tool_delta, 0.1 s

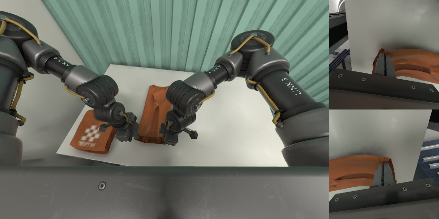R 2 543 185, -24 97 0, -9 -2 -100, 3. L -131 544 196, 24 97 -4, 8 2 100, 2. Base. Head 0 58. Camera 621, 0 85 53, 100 0 0

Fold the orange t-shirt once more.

R496498481496500501501 L496502480505501499501 B500500500
